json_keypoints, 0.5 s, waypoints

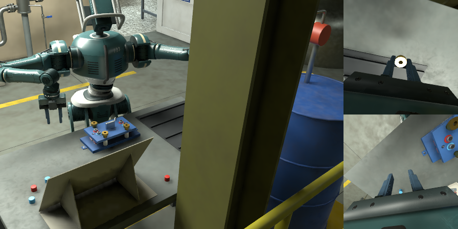R 358 -298 168, 0 -1 -100, 12 99 -1, 40. L 564 382 83, 1 1 -100, 27 -96 -1, 29. Base. Camera 1831 -435 1041, -78 38 -50, 40 91 6
{"right": {"points": [357.4, -296.6, 288.1, 354.3, -327.4, 168.3, 361.7, -267.6, 167.9]}, "left": {"points": [563.4, 380.9, 202.9, 570.6, 358.3, 82.7, 557.5, 405.7, 83.1]}, "base": [0.0, 0.0, 0.000]}

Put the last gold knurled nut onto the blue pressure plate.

{"right": {"points": [357.2, -296.6, 288.2, 354.1, -327.7, 168.4, 361.5, -267.4, 167.9]}, "left": {"points": [449.6, 238.3, 224.7, 454.9, 217.2, 104.7, 443.2, 259.7, 104.8]}, "base": [0.1, -0.2, 0.000]}
